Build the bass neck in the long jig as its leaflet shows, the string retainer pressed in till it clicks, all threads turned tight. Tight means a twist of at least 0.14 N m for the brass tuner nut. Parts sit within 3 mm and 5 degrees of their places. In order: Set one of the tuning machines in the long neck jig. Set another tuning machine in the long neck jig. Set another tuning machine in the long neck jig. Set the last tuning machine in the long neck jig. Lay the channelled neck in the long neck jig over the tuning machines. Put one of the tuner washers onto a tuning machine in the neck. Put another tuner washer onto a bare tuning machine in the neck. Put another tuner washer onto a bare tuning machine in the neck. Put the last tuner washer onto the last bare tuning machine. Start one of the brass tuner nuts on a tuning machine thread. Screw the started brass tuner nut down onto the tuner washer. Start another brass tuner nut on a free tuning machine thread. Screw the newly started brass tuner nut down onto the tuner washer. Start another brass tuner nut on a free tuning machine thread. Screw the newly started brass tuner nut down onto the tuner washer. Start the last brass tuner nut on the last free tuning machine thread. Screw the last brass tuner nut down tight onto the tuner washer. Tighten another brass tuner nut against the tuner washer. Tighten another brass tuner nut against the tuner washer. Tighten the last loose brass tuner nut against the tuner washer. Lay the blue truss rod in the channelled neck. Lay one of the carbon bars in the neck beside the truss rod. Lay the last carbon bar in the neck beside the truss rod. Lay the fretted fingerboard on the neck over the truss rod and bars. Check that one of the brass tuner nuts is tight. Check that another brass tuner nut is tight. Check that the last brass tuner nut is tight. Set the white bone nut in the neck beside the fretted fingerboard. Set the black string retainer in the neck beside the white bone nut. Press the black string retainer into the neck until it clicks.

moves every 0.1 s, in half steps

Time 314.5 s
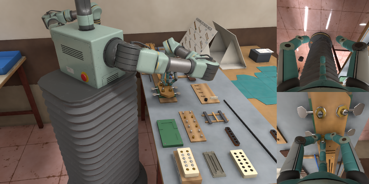C533 R539664523500600501413500549013t500486645i513507645m487507645e570609460 L427630598501600500577499564080t500548647i542476646m459476646e357583588

R500496497501528502500t501522487
R500496497501528502500t501522487
Rt502522487
Rt502522487m520476480
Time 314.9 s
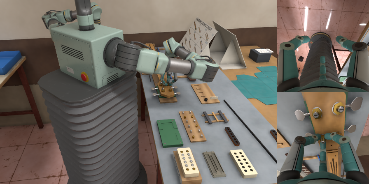C533 R539664523500600501419499559013t500486645i514506645m488508645e570610459 L427630598501600500577499564080t500548647i542476646m459476646e357583588

Rt502522487
Rt502522487m520475480
Rt501517491i476491485m518483485
Rt500506497i491498496m506493496
Rt500499500i500501500m499500500
Rt500498500i501502500m498500500
Rt500497500i502502500m497501500
Rm497500500
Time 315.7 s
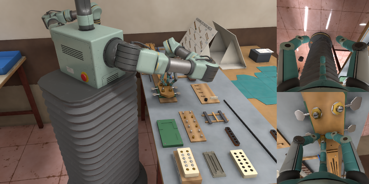C533 R539664523500600502420499560020t500482646i517507646m485510645e570610459 L427630598501600500577499564080t500548647i542476646m459476646e357583588

hold
Rt500498500
Rt500498500i501502500m498501500
R499496498t500497501i501503501m498501501
R499494498
Ri501502501m498500501
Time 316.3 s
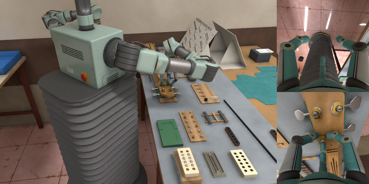C533 R539663523500600501420499560026t500479647i518510646m482511646e570610460 L427630598501600500577499564080t500548647i542476646m459476646e357583588

Rt500499500
Rm499500500
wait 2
R499484496500496500500
R499472496500490500500
R496460495500464500500
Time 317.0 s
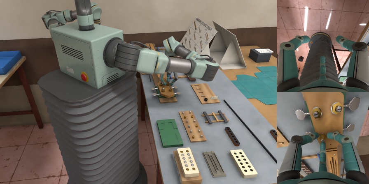C533 R539661523500600501419499558027t500478647i518511647m481511646e570609460 L427630598501600500577499564080t500548647i542476646m459476646e357583588

R493462495499434498500
R490468498499404498500
R489476496499386498500
R487482498500378500500
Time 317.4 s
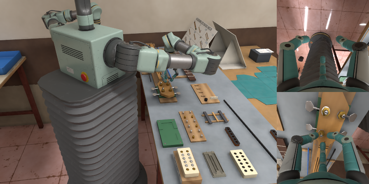C533 R537656523500600501401500515027t500478647i518511647m481511646e572601462 L427630598501600500577499564080t500548647i542476646m459476646e357583588

R486486496500374500500
R486490496500374500500
R486492496500372500500
R488494495500374500500
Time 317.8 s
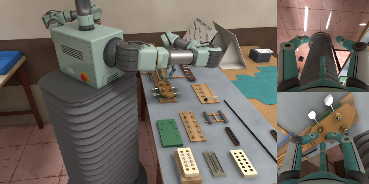C533 R535654523500600500417500444027t500478647i518511647m481511646e572594463 L427630598501600500577499564080t500548647i542476646m459476646e357583588

R488496495500374500500
R488498495500374500500
R486498496500372500500
R486500496500372500500
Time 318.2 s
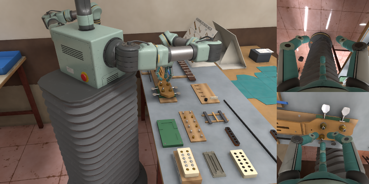C533 R533654523500600500469500405027t500478647i518511647m481511646e573588465 L427630598501600500577499564080t500548647i542476646m459476646e357583588

R486502496500374500500
R488504495500374500500
R488504495500374500500
R488508495500374500500
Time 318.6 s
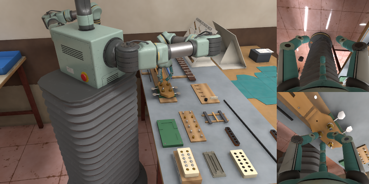C533 R530655522500600500550499413027t500478647i518511647m481511646e572583467 L427630598501600500577499564080t500548647i542476646m459476646e357583588

R486510496500374500500
R489516496498384501500
R489518496498396501500
R493520495498422501500
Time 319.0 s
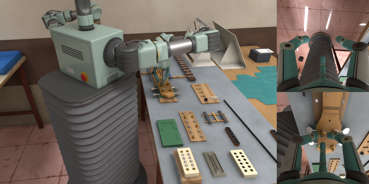C533 R528658522500600499594499466027t500478647i518511647m481511646e571579470 L427630598501600500577499564080t500548647i542476646m459476646e357583588

R495520497500446500500
hold
hold
R500500497500498500500
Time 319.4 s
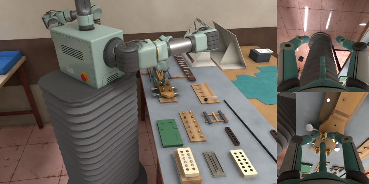C533 R528661522501600499599499489027t500478647i518511647m481511646e570579471 L427630598501600500577499564080t500548647i542476646m459476646e357583588

hold
hold
R499498498502498496500
R498500501505498493500
R498506501505496493500
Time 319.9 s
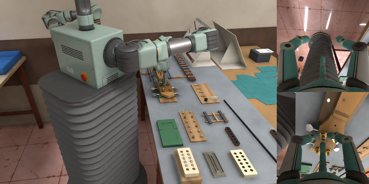C533 R528661522502600499599498490027t500478647i518511647m481511646e570579472 L427630598501600500577499564080t500548647i542476646m459476646e357583588

R499510498
R500514497500496500500
R500512497500496503500
R500508497
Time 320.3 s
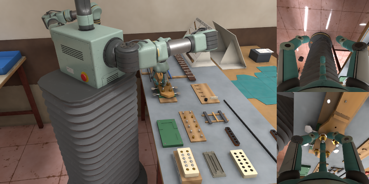C533 R528663523504600501600496492027t500478647i518511647m481511646e570581473 L427630598501600500577499564080t500548647i542476646m459476646e357583588

hold
hold
Rt500504500i496498500m503498500
Rt500505500i496497500m504498500
